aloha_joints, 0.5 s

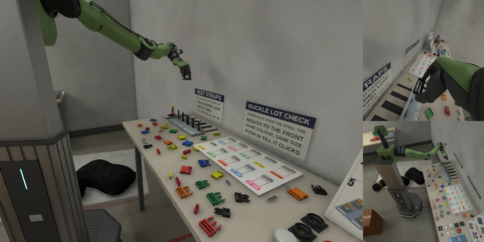R joints 30 52 57 -110 127, 365 -694 339, 5 -31 -95, -93 -37 7, 28, tips 15 14 125, 16 70 125, 6 45 62, -10 43 55. Torso joints 918. Base. Camera -798 -517 439, 94 -12 -32, -12 -99 1
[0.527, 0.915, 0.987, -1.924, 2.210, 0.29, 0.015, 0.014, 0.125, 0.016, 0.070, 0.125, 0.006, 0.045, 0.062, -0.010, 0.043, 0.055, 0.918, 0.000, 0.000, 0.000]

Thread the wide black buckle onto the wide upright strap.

[0.531, 0.921, 0.994, -1.932, 2.203, 0.13, 0.015, 0.024, 0.123, 0.017, 0.060, 0.123, 0.006, 0.045, 0.063, -0.010, 0.043, 0.056, 0.891, 0.000, 0.000, 0.000]
